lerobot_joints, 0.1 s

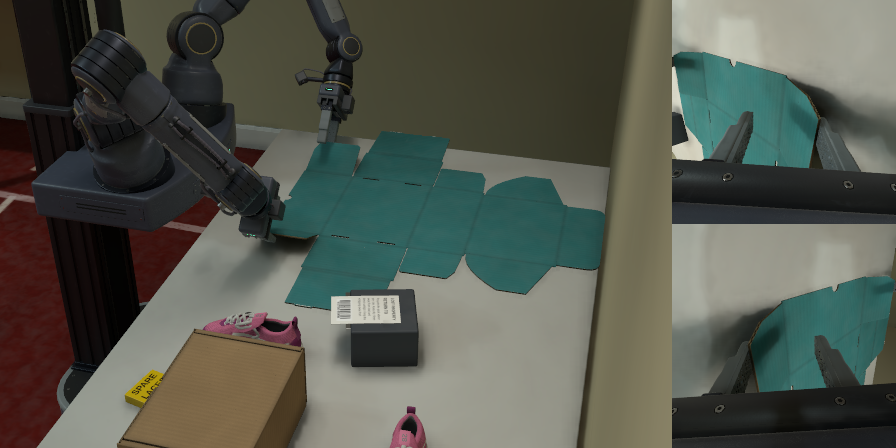R joints 45 38 26 118 11 37 -32, 370 -177 52, 0 69 -72, 0 72 69, 60. L joints 37 37 17 117 19 38 -39, 373 171 52, 0 -69 -72, 0 72 -69, 60. Torso joints 492. Base. Camera 961 -1693 1046, -25 81 -53, 96 28 -2
{"right_j1.pos": 45.0, "right_j2.pos": 38.2, "right_j3.pos": 25.5, "right_j4.pos": 117.5, "right_j5.pos": 10.7, "right_j6.pos": 37.1, "right_j7.pos": -32.0, "right_grip.pos": 54, "left_j1.pos": 37.4, "left_j2.pos": 37.1, "left_j3.pos": 17.4, "left_j4.pos": 117.2, "left_j5.pos": 18.9, "left_j6.pos": 37.9, "left_j7.pos": -38.7, "left_grip.pos": 54, "t1.pos": 492.3, "forward.pos": 0.0, "left.pos": 0.0, "turn_left.pos": 0.0}

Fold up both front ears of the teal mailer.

{"right_j1.pos": 45.1, "right_j2.pos": 38.1, "right_j3.pos": 25.6, "right_j4.pos": 117.8, "right_j5.pos": 10.7, "right_j6.pos": 36.9, "right_j7.pos": -32.2, "right_grip.pos": 54, "left_j1.pos": 37.6, "left_j2.pos": 37.1, "left_j3.pos": 17.5, "left_j4.pos": 117.5, "left_j5.pos": 18.9, "left_j6.pos": 37.8, "left_j7.pos": -38.9, "left_grip.pos": 54, "t1.pos": 492.3, "forward.pos": 0.1, "left.pos": 0.0, "turn_left.pos": 0.0}
